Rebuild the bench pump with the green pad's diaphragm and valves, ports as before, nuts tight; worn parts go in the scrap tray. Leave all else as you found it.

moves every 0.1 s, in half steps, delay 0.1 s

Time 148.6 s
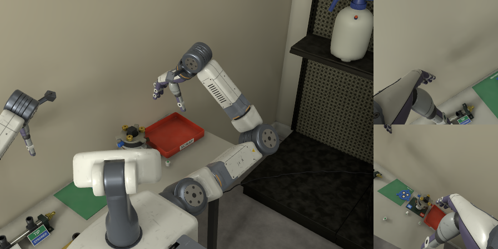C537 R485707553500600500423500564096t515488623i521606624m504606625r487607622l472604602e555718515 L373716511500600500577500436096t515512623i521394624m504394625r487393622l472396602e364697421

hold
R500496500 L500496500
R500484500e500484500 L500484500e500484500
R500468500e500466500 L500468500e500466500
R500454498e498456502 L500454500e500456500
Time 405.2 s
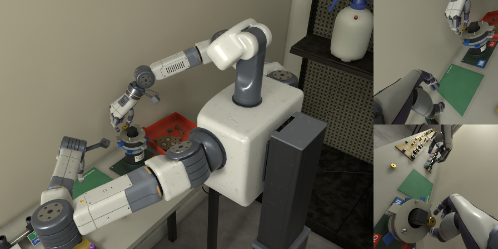C537 R438761590489598514422500438018t512522625i515568625m507543574r490540566l479539559e536690619 L408759523500600500543500410038t515480624i524427625m506427625r490460566l478461559e425701419

R501502510500494500500t501501500
R500502506500486500500t499500500
R503500503500476500500
R503498500500470500500
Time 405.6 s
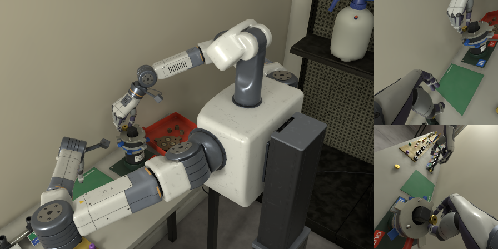C537 R439761591488598513425500434015t516526624i515568625m507543574r490540566l479539559e538692620 L408759523500600500543500410038t515480624i524427625m506427625r490460566l478461559e425701418

R500500500500468500500e489518493
R500502500500466500500
R500500500500466500500
R501500502500468500500
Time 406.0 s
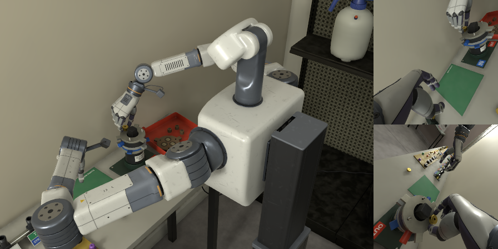C537 R440761591485598510443500418015t515525624i515568625m507543574r490540566l479539559e537696619 L408759523500600500543500410038t515480624i524427625m506427625r490460566l478461559e425701419

R500498503500472500500
R500502500500476500500
R500500500500482500500
R500500500500488500500
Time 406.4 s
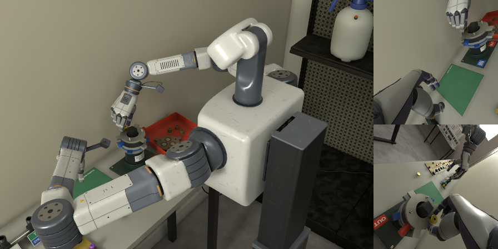C537 R440761591483598507461500408015t515525624i515568625m507543574r490540566l479539559e533700617 L408759523500600500543500410038t515480624i524427625m506427625r490460566l478461559e425701419

hold
hold
hold
Rt500505500i500496500
hold
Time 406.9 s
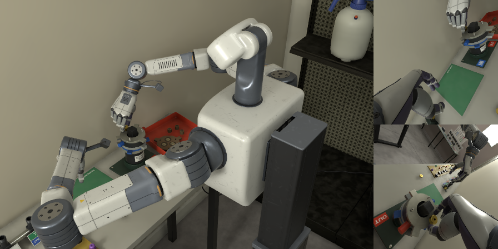C537 R440761591483598506466500406015t515525624i515568625m507543574r490540566l479539559e532701616 L408759523500600500543500410038t515480624i524427625m506427625r490460566l478461559e425701419

Rt500505500i500496500
Rt499500500i500496500
Rt500506499i501495499
Rt502518494i503483494m500500498r500500498l500500498
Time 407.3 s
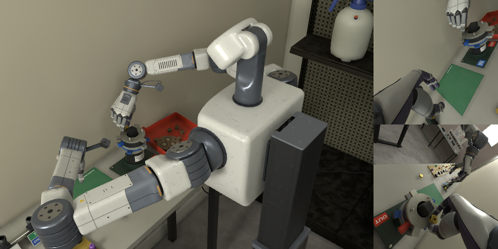C537 R440761591483598506466500406011t515528625i515565626m507543574r490540566l479539559e532700616 L408759523500600500543500410038t515480624i524427625m506427625r490460566l478461559e425701419

Rt503530488i505473488m500500497r500500497
Rt504532486i505471487m500500497l501500497
R500500500500506500500m500500497r500500497
R500500500500520500500t503531487m500500497r500500497l501500498e509488508
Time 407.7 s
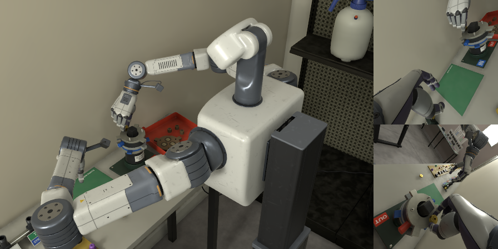C537 R440761591483598506466500406007t516531624i515563625m507543571r490540563l479539556e532701616 L408759523500600500543500410038t515480624i524427625m506427625r490460566l478461559e425701419

R499500498500532500500i506471487m500500497r500500497l500500498
R499500498500536500500m500500497r500500497l500500498
R499498498500538500500
R499500498500540500500m500500497r500501497l500501498
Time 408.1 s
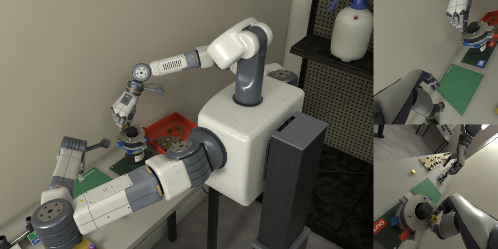C537 R440761591485598509445500416007t515531624i515563625m507544567r491540559l479540554e536698618 L408759523500600500543500410038t515480624i524427625m506427625r490460566l478461559e425701419

R499500498500540500500e512466508
R499500498500538500500m500500497l500501498
R497500500500538500500m499501498r499501499
R497498500500538500500
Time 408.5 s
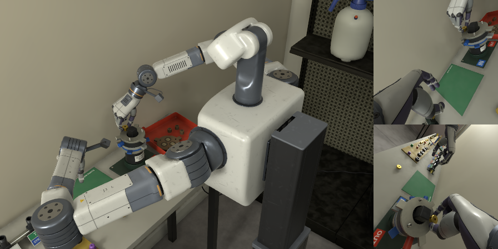C537 R440761591489598513423500436007t515531624i515563625m507544564r491541557l479541552e538691620 L408759523500600500543500410038t515480624i524427625m506427625r490460566l478461559e425701419

R499498498500540500500
R497500500500540500500m500501499r500502499l500501499
R497500500500540500500e489472493
R498498501500540500500
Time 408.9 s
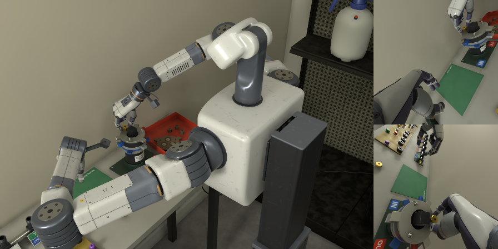C537 R439761591493598516408500460008t515531624i515563625m506545563r490542556l478541551e537684619 L408759523500600500543500410038t515480624i524427625m506427625r490460566l478461559e425701419

R498500501500538500500
R497500500499536498500
R498500501500526500500e490500495
R498500501500512500500
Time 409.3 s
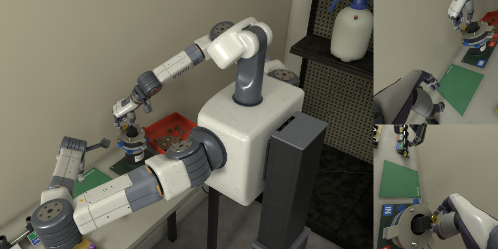C537 R439761591498599517401500486008t513531624i515563625m506545562r490543556l478542550e535683618 L408759523500600500543500410038t515480624i524427625m506427625r490460566l478461559e425701419

Rt508531487
hold
hold
R500498500t504517495i503485495
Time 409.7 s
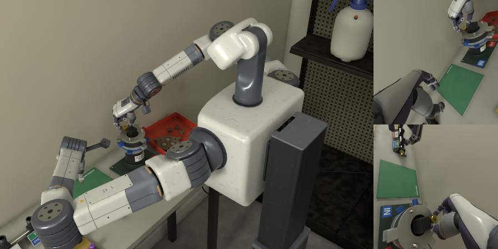C537 R439761591498599517401500488008t513531624i515563625m506545562r490543556l478542550e534682618 L408759523500600500543500410038t515480624i524427625m506427625r490460566l478461559e425701419

R500498500t499500500i500499500
Rt499498500i500502500
R501500502t499496500i499504500
R501500502i500504500
R500500500
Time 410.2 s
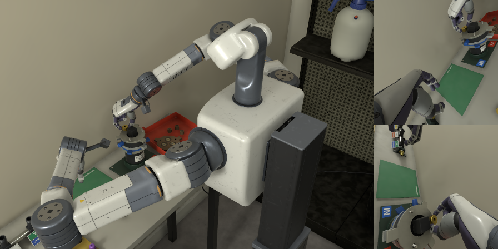C537 R439761591498599517401500489013t512528624i515565625m506545562r490543556l478542550e534682618 L408759523500600500543500410038t515480624i524427625m506427625r490460566l478461559e425701419

Rt501497500i500501500m500499503r500498502l500499502
Rt502498500m500498507r500499504l500499503
Rm500498507r500497504l501498506
Rt502500500r500497504
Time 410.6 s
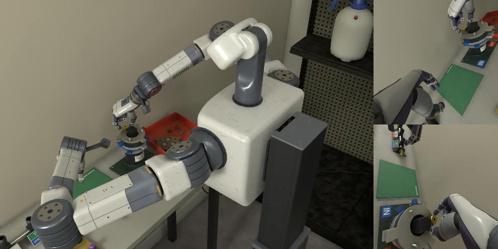C537 R439761591498599517401500489016t513525624i515568625m506544566r490542558l478541552e534682618 L408759523500600500543500410038t515480624i524427625m506427625r490460566l478461559e425701419

Rm500500502r500498503l501499504
R502500499500494500500t502500500m500500502r500500502
R502500499500484500500l500500501
R500500500500476500500m500501502r500501501
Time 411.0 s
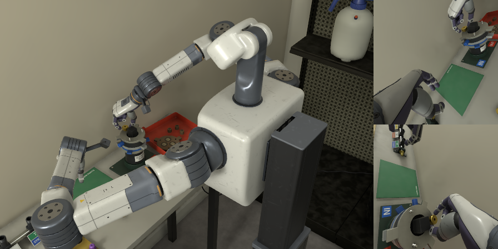C537 R439761591498599517401500487016t514525624i515568625m506543570r490539562l479539557e534682618 L408759523500600500543500410038t515480624i524427625m506427625r490460566l478461559e425701419

R501500502500470500500m500501501r500501501
R501500502500466500500r500501501
R501500502500464500500m500500501r500500502l500500501
R501500502500464500500m500500502
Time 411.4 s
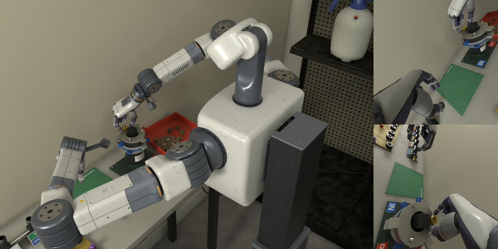C537 R439761591495599516406500466016t515525624i515568625m506544572r490540563l479539558e536681619 L408759523500600500543500410038t515480624i524427625m506427625r490460566l478461559e425701419

R501500502500464500500r500500502l500500501e507522505
R501500502500464500500
R501500502500464500500m500500501
R501502502500464500500
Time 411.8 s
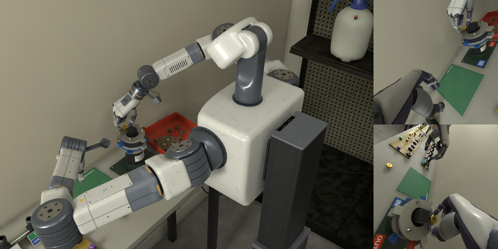C537 R439761591490599514418500443016t515525624i515568625m506543573r490540566l478539559e537686619 L408759523500600500543500410038t515480624i524427625m506427625r490460566l478461559e425701419

R500502500500464500500
R500502500500464500500
R500500500501464502500e486522493
R500500500500464503500
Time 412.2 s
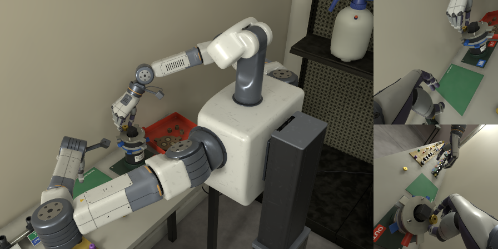C537 R440761591487599511436500423016t515525624i515568625m507543574r490540566l478539559e537694619 L408759523500600500543500410038t515480624i524427625m506427625r490460566l478461559e425701419

R500500500498466501500
R501502502500470500500
R500500503502474499500
R500500500502482499500
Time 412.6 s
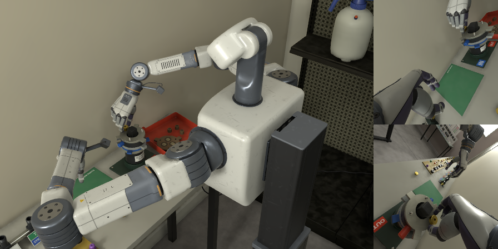C537 R440761591484598507457499410016t515525624i515568625m507543574r490540566l478539559e534698617 L408759523500600500543500410038t515480624i524427625m506427625r490460566l478461559e425701419

R500500500500488500500
hold
hold
hold
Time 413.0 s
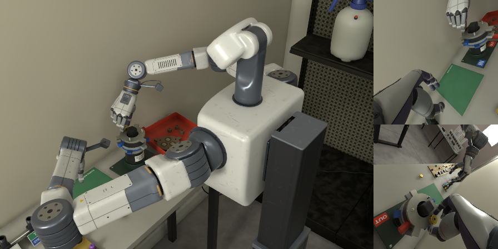C537 R440761591483598506467500406016t515525624i515568625m507543574r490540566l478539559e532699616 L408759523500600500543500410038t515480624i524427625m506427625r490460566l478461559e425701419

Rt500505500i500496500
hold
Rt500505500i500496500
Rt500505500i500496500
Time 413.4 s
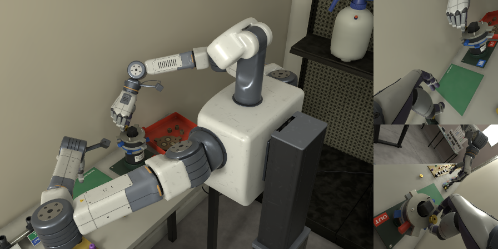C537 R440761591483598506466500406011t515528625i515565625m507543574r490540566l478539559e532699616 L408759523500600500543500410038t515480624i524427625m506427625r490460566l478461559e425701419

Rt500506499i500495499
Rt502518494i503483494m500500498r500500498l501500498
Rt503528488i505472488m500500497r500500497
Rt503530487i505470487m500500497l501500497
R502500499500506500500t503531487i505470486m500500497r500500497
R500500497500520500500m500500497r500500497l500500498e509486508
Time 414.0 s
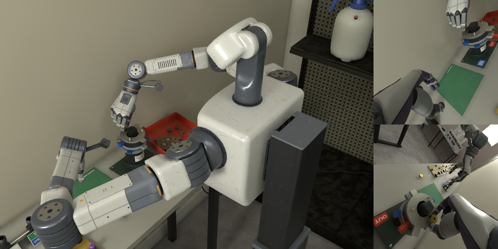C537 R439761591483598506466500406007t515531624i517563625m507543571r490540563l479539556e532699616 L408759523500600500543500410038t515480624i524427625m506427625r490460566l478461559e425701419

R500500497500532500500t504531487m500500497r500500497l500500498
R499500498500536500500m500500497r500500497l500501498
R500500500500538500500
R499500498500538500500m500500497r500501497l500501498
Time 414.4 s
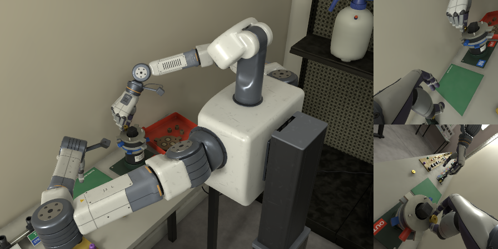C537 R440761591485598509445500416007t514531624i515563625m507544567r491540559l479540554e535696618 L408759523500600500543500410038t515480624i524427625m506427625r490460566l478461559e425701419

R499500498500538500500
R499500498500540500500e504456505
R499500498500540500500t506531486m500501498r499501499l500501499
R497498500500540500500
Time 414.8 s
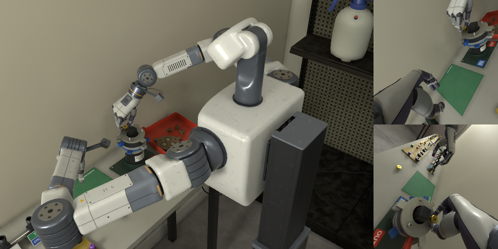C537 R440761591489598513423500436007t513531624i515563625m507544565r491541557l479541552e537689620 L408759523500600500543500410038t515480624i524427625m506427625r490460566l478461559e425701419

R498498501500540500500
R499500498500540500500m500501499r500501499l500500499
R499500498500540500500
R499500498499540498500
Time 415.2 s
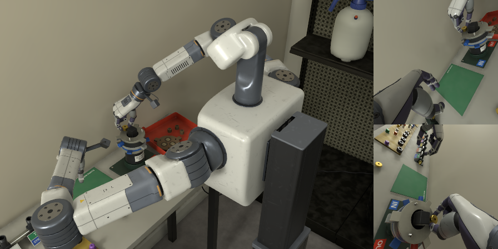C537 R439761591493598516408500460008t514531624i515563625m507545563r490542556l478542551e535679618 L408759523500600500543500410038t515480624i524427625m506427625r490460566l478461559e425701419

R498500501499538498500
R498500501500536500500
R498498501500526500500
R500500500500512500500t505529488i505473488r500501500
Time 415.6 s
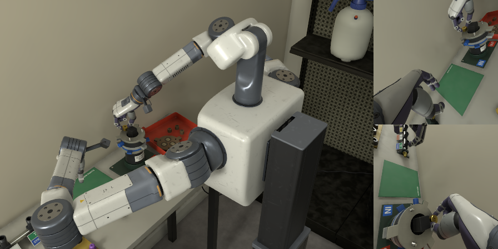C537 R439761591497599517401500486003t514534623i516559624m507545563r490542556l478542551e533678617 L408759523500600500543500410038t515480624i524427625m506427625r490460566l478461559e425701419

R500500500
hold
Ri505473487
R500500500t503515495i502485495
Rt500501500i500499500
Rt500499500i500502500
